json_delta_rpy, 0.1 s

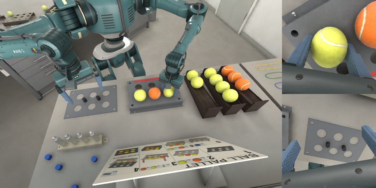R 399 -318 239, 0 0 -100, 0 -100 0, 110. L 480 54 56, 0 0 -100, -92 -39 0, 58. Base. Camera 791 -307 626, -53 31 -79, 57 82 -6

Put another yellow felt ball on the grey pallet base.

{"left": {"position": {"x": -0.2, "y": 0.1, "z": 2.1}, "grip": 0.50}}
